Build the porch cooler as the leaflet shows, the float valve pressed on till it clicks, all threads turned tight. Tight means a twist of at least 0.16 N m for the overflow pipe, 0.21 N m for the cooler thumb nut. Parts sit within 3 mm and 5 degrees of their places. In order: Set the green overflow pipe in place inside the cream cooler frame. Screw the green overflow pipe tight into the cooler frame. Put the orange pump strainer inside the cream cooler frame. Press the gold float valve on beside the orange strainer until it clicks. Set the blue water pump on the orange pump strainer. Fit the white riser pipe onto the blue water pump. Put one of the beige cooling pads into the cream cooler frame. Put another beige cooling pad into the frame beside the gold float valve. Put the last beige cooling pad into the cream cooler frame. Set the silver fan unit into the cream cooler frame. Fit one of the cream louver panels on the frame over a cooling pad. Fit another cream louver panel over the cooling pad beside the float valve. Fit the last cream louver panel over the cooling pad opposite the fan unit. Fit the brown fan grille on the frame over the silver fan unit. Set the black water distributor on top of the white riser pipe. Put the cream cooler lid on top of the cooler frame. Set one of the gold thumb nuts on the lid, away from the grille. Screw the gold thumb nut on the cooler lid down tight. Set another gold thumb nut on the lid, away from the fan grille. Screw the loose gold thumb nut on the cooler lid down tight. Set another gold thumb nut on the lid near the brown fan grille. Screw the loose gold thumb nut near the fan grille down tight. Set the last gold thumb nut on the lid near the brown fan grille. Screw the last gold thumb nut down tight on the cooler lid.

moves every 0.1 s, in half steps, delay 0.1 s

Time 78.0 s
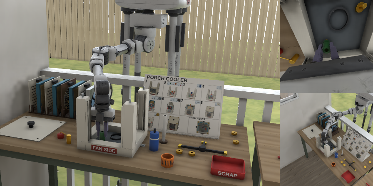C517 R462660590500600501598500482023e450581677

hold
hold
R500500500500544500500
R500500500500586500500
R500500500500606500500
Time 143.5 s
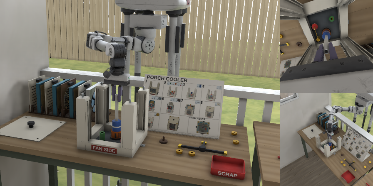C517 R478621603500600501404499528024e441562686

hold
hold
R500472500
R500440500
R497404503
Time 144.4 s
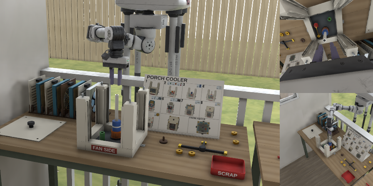C517 R475600605500600500404500527024e441551689

R396500576497500501500
R390512580496500500500
R389512582495500502500
R389512582495500502500e459518607
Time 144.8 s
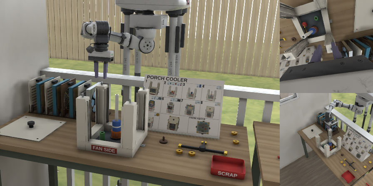C517 R455598619499600497404500527032e430551708

R390512580e468522602
R390512580497500501500
R390512580497500503500
R390512580495500502500
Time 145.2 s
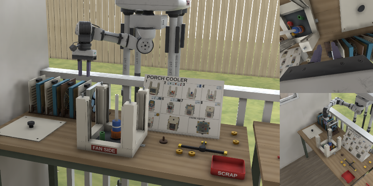C517 R435600634498600494404500527032e423554729

R390512580496500500500
R390510580496500500500
R390512580497500503500
R390510580497500503500
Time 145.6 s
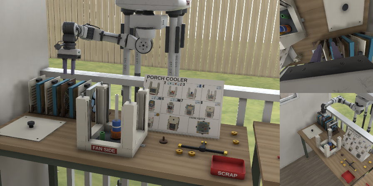C517 R409602652498599490404501527032e421558747

R390512580497502503500
R390512580495502502500
R391512578495500502500
R394510575
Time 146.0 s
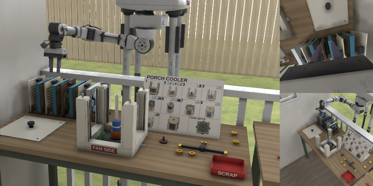C517 R386605669497599487404500528032e422561760

R404512569497500501500
R429520551497500501500
R454528534
R477528516499500502500
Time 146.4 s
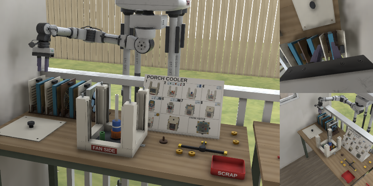C517 R367608682497599484404501527032e423564764

R491520505
R500512500
R501506498
R500504500
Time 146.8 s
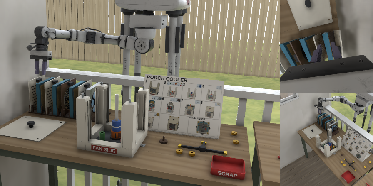C517 R364612685496599484404501527032e423567765

hold
hold
hold
R500520500
R502542501
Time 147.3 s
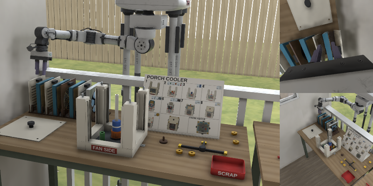C517 R364613685496599484404500527032e423567765

R501556503
R501556503
R499552502
R500548500
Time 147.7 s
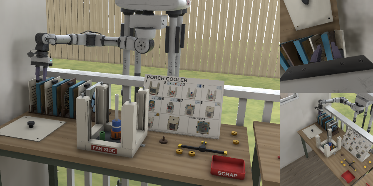C517 R364621685496599484404500527032e423572766

R500534500
R500518500500500500485
R500508500
R500504500
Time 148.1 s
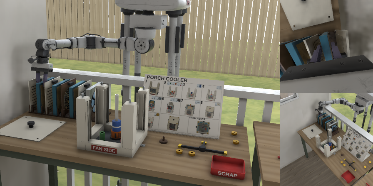C517 R365630685496599484404500527032e423575766

hold
hold
hold
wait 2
R500472500
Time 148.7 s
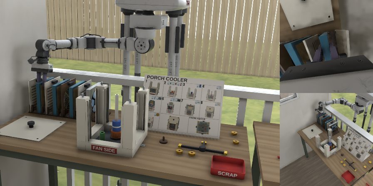C517 R365630685496599484404500527022e423575766

R500440500e499476497
R500400500e500458496
R500378500
R500364500
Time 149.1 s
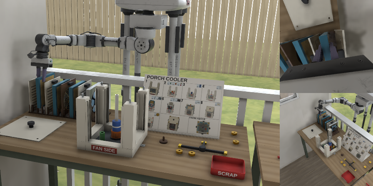C517 R364620685496599484404500527022e423571766

R501362498
R508364493
R518370480
R541396453
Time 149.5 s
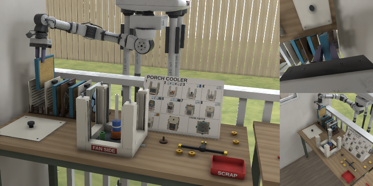C517 R365592684496599484404501527022e423557762

R563424427
R581454407
R588470401
R590480398
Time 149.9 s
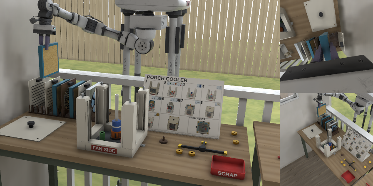C517 R376574671496599484404500527022e424547754

R589480399
R589480399
R591480398
R591480398
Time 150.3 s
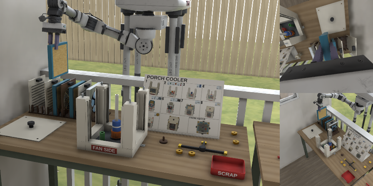C517 R395570651496599484404500528022e425543741

R590480398
R589480399
R589480399
R589480399
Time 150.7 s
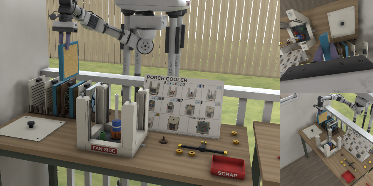C517 R413566630496599484404500527022e429539724

R590480398
R590480398
R589480399
R583486408
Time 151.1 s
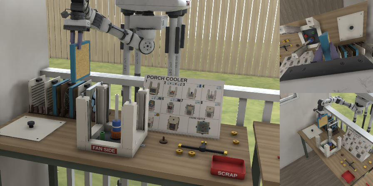C517 R432562609496599484404500527022e438535704

R573498419
R549524443
R527548468
R508546488
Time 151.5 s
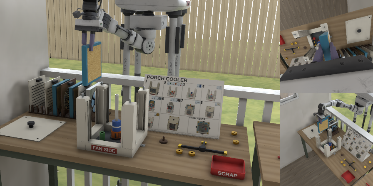C517 R447562592495599484404500527022e450535687

R501528498
R499512502
R501506503
hold
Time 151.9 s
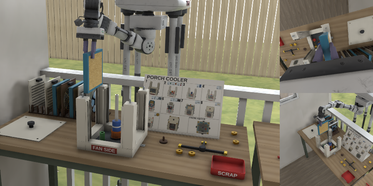C517 R448569591495599484404500528022e448538687

R500500500
hold
hold
R502504501
R502510501
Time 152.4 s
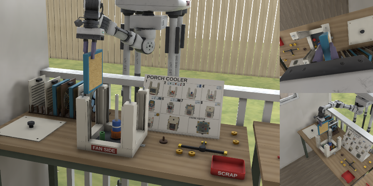C517 R448570591495599484404500527022e448539687

R500512500
R500512500
R500512500
R500512500
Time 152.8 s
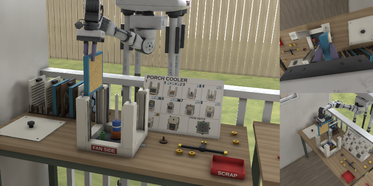C517 R448572591495599484404500527022e447540688

hold
hold
hold
R500512500
R500526500
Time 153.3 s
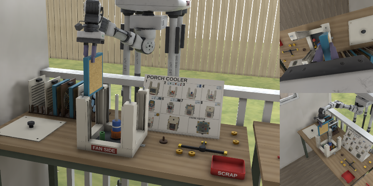C517 R448573591495599484404500527022e447540688

R499540502
R500550500
R500570500
R500588500
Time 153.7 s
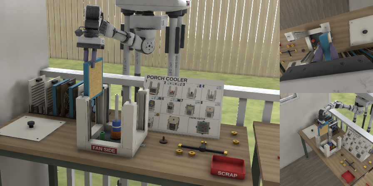C517 R448581591495599484404500527022e444544689

R499600502
R500600500
R500600500
R500598500
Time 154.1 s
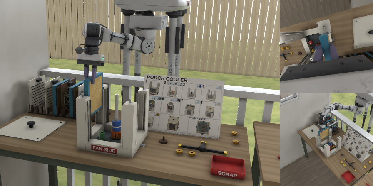C517 R448600591495599484404500527022e440552690

R502588501
R502574501
R499550502
R499528502
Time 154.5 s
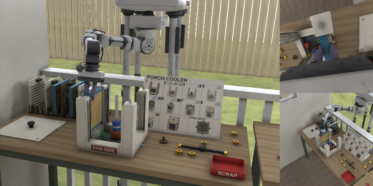C517 R448619591495599484404500527022e438561691

R500510500
hold
hold
R500502500500500500510
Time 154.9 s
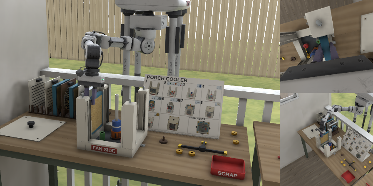C517 R448622591495599484404500527022e438562691

R500500500500500500508
hold
hold
hold
hold
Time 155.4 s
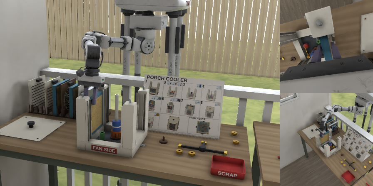C517 R448622591495599484404499527030e438562691

hold
R500472500
R497442503
R488418517
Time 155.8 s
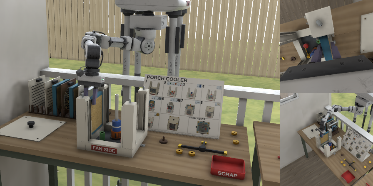C517 R448621591495599484404500527030e438562691

R475416537501500498503
R453442566
R436472594
R425496609
